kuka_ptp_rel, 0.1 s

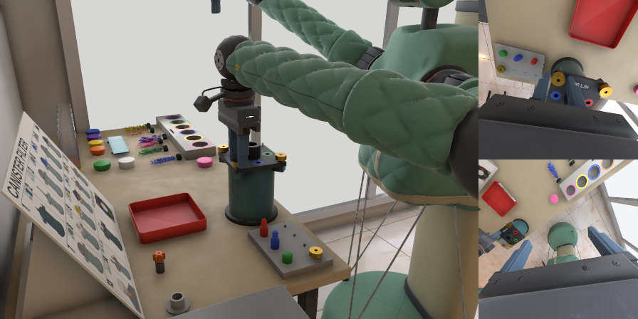R joints 127 41 -88 107 -55 105 -104, 609 -122 458, 0 0 -100, -9 -100 0, 110. L joints 107 62 -94 128 103 -94 84, 591 263 166, 0 0 -100, 30 -95 0, 32. Torso joints 465. Base. Camera 674 1056 481, -10 -92 -37, -99 11 -1

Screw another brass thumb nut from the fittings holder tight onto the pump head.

L: PTP_REL {A1 0.63, A2 -0.02, A3 -0.76, A4 0.02, A5 0.11, A6 0.34, A7 11.23}
